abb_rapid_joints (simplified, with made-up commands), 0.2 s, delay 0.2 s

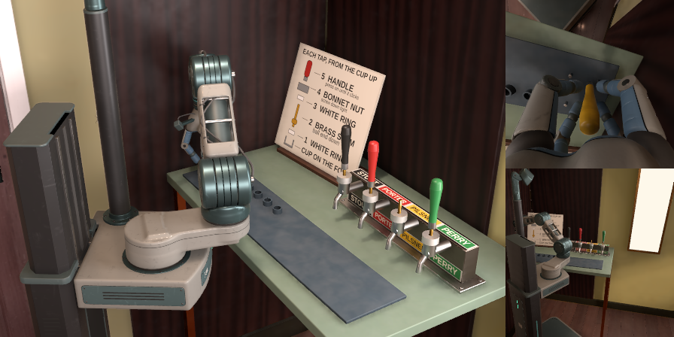R joints -17 -86 39 76 0 65 9, 118 504 70, 0 0 -100, -6 100 0, 40, tips 0 -29 157, 29 0 158, 0 29 158, -29 0 158. Torso joints 568. Base. Camera 382 -1356 1011, -6 88 -46, 100 6 -2
MoveAbsJ [-17.0,-85.7,39.0,76.3,0.4,64.9,8.8], v10, fine, tool0;
g_MoveTo 39.6;
Set_thumb [0.0,-29.3,157.1];
Set_index [29.3,0.0,157.5];
Set_middle [0.0,29.3,157.8];
Set_ring [-29.1,0.0,157.7];
Set_torso [568.0];
Set_base [0.0,0.0,0.0];

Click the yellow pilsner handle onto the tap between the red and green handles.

MoveAbsJ [-16.6,-86.0,39.9,77.0,0.3,63.0,8.8], v20, fine, tool0;
Set_thumb [0.0,-29.2,156.9];
Set_index [29.2,0.0,157.6];
Set_middle [0.0,29.2,157.8];
Set_ring [-29.0,0.0,157.7];
